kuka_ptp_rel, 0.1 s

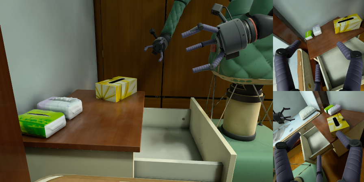R joints 24 21 81 54 71 59 16, 484 -48 644, 29 91 -28, 96 -28 9, 102. L joints 65 26 30 115 110 63 -9, 405 408 675, 92 -16 -37, -15 -99 5, 102. Torso joints 52. Camera 514 943 713, 6 -96 -28, -100 -7 1

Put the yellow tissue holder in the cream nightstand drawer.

R: PTP_REL {A1 -1.75, A2 0.09, A3 0.05, A4 -0.73, A5 0.18, A6 -3.33, A7 -0.84}
R: GRIP(61.9)
L: PTP_REL {A1 -3.80, A2 2.19, A3 -2.09, A4 -2.05, A5 -1.54, A6 -4.01, A7 8.35}
L: GRIP(62.0)
